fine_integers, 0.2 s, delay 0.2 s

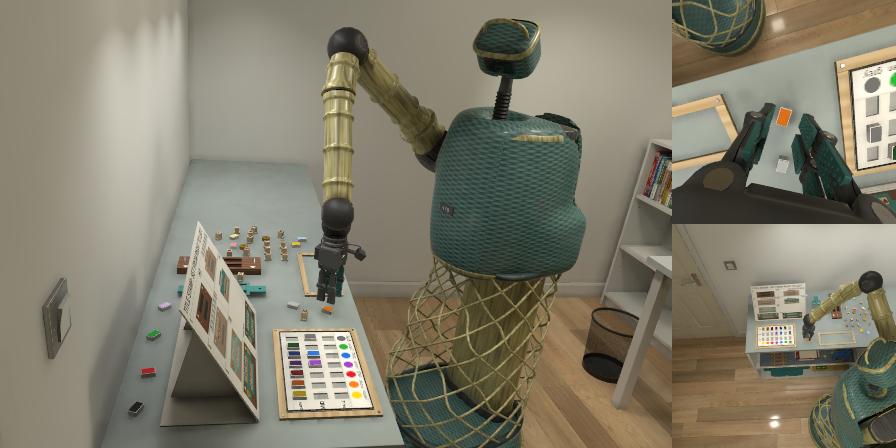R 623 47 64, 0 0 -100, 80 60 0, 34. Base. Camera 1333 1163 799, -50 -78 -37, -86 50 9
62298,4693,6352,13964,28104,25,3427,0,0,0

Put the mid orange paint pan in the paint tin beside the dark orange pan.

62300,4640,5728,13951,28112,-1,3427,5,0,4
